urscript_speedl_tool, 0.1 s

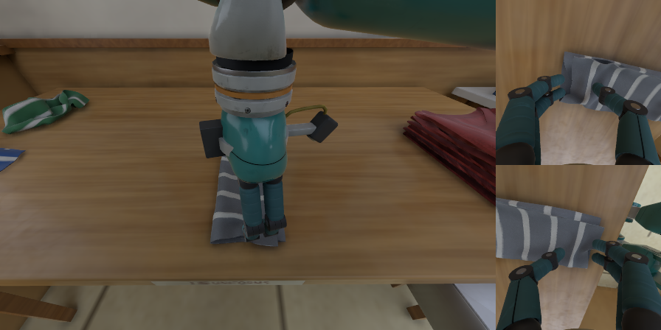R 4 200 136, 0 100 0, 25 0 -97, 40, tips 0 -29 145, 12 29 147, -12 28 146. L 3 203 350, 1 100 -1, 22 -1 -98, 40, tips 0 30 146, 12 -28 146, -12 -28 146. Base. Head 0 42. Camera 1051, 0 67 74, 100 0 0

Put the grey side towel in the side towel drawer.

speedl(in_tool([0.005, 0.003, -0.018, 0.01, 0.00, -0.64]), a=5) # right
rq_move(173) # right
set_thumb([0.000, 0.000, 0.000]) # right
set_index([0.000, 0.000, 0.000]) # right
set_middle([0.000, 0.000, 0.000]) # right
speedl(in_tool([0.010, 0.005, -0.015, 0.01, 0.02, -0.65]), a=5) # left
rq_move(173) # left
set_thumb([0.000, 0.000, 0.000]) # left
set_index([0.000, 0.000, 0.000]) # left
set_middle([0.000, 0.000, 0.000]) # left
set_base([0.000, 0.000, 0.00])
set_head([0.00, 0.00])
